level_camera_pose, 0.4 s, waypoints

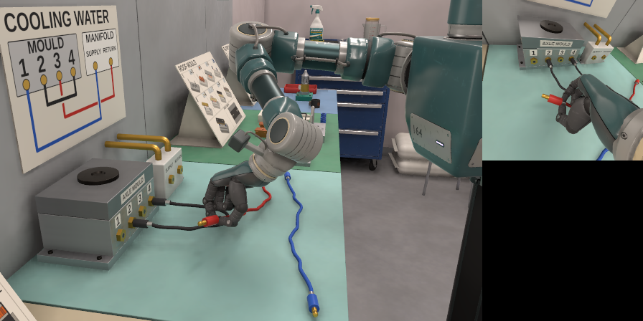R -43 388 715, -28 93 -23, -64 0 77, 0, tips 17 35 106, 19 54 108, 7 45 63, -10 43 56, -22 42 51. Base. Camera 456, 0 34 94, 100 0 0
R489597429472593477436500577000t500500500i500500500m500500500r500500500l500500500 B500500500

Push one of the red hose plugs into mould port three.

R478597440467594491475500597000t502514493i503487492r499500500
